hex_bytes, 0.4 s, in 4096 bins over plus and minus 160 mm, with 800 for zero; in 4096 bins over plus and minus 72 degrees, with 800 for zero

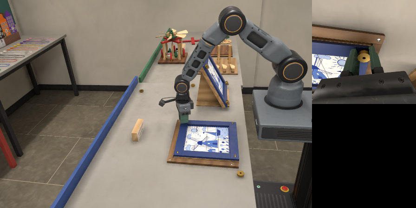R 71 730 1104, 0 100 0, -11 0 99, 25. Base. Camera 775, -4 50 87, 100 9 0

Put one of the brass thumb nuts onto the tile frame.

7FE7FA8017F3803807927800800800
